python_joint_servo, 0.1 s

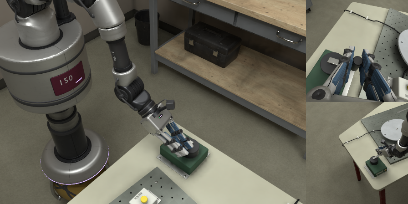R joints -4 63 105 -7 -38 2, 663 61 917, 76 12 -63, 16 -99 0, 19. Torso joints 180. Camera 1025 -458 1741, -49 52 -70, 74 67 -2
arm.servo_j([-0.067, 1.100, 1.827, -0.117, -0.671, 0.029])
arm.gripper.move(0.019)
torso.move(0.180)

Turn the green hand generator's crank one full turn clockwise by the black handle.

arm.servo_j([-0.062, 1.094, 1.839, -0.139, -0.667, 0.038])
arm.gripper.move(0.000)
